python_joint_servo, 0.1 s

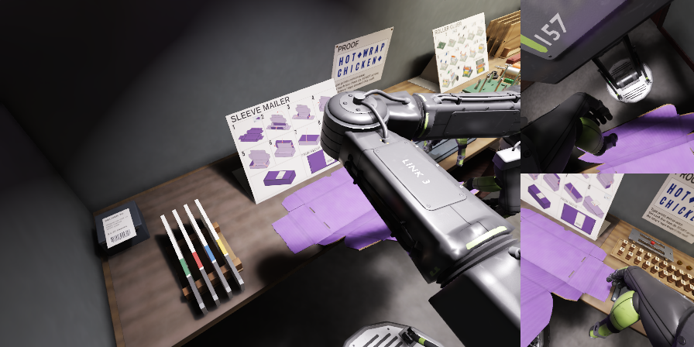R joints -8 69 1 113 72 -61 23, 396 -363 911, -17 26 -95, 98 5 -17, 89, tips 15 -5 125, 21 99 125, 4 99 125, -13 99 122, -28 100 105. L joints 95 -9 -88 115 98 -87 -50, 221 -89 1029, 53 7 -84, 84 10 54, 26, tips 15 -26 124, 21 -67 126, 4 -67 125, -13 -68 122, -27 -70 109. Torso joints 467. Base. Camera 116 441 1495, 64 -34 -69, -52 -85 -7
right.servo_j([-0.136, 1.200, 0.024, 1.965, 1.253, -1.073, 0.403])
right.gripper.move(0.089)
right.move_thumb(0.015, -0.005, 0.125)
right.move_index(0.021, 0.099, 0.125)
right.move_middle(0.004, 0.099, 0.125)
right.move_ring(-0.013, 0.099, 0.122)
right.move_little(-0.028, 0.100, 0.105)
left.servo_j([1.651, -0.152, -1.530, 2.003, 1.713, -1.514, -0.865])
left.gripper.move(0.026)
left.move_thumb(0.015, -0.026, 0.124)
left.move_index(0.021, -0.067, 0.126)
left.move_middle(0.004, -0.067, 0.125)
left.move_ring(-0.013, -0.068, 0.122)
left.move_little(-0.027, -0.070, 0.109)
torso.move(0.467)
base.move(0.000, 0.000, 0.000)

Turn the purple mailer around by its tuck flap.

right.servo_j([-0.133, 1.200, 0.023, 1.965, 1.253, -1.073, 0.403])
right.move_thumb(0.015, -0.005, 0.124)
right.move_index(0.021, 0.099, 0.126)
right.move_ring(-0.013, 0.100, 0.122)
left.servo_j([1.639, -0.178, -1.597, 2.047, 1.638, -1.488, -0.918])
left.move_ring(-0.012, -0.068, 0.122)
left.move_little(-0.028, -0.069, 0.109)
